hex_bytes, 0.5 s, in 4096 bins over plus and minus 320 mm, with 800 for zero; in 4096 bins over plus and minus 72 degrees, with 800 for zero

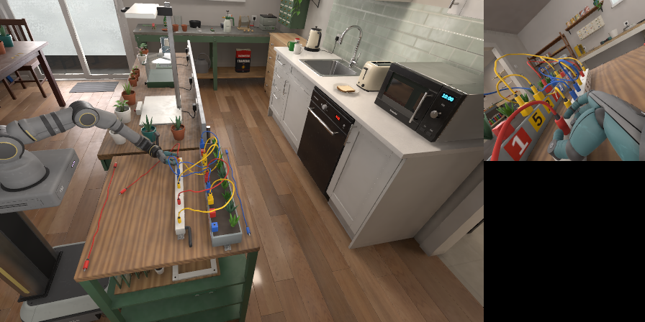R -264 748 913, 97 23 12, 13 -2 -99, 12, tips 15 22 91, 14 57 91, 6 37 61. Base. Camera 1595, 4 63 78, 100 -6 0

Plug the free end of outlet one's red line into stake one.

82A85561E87A66B6FDD83800800800800800800800800800800800800
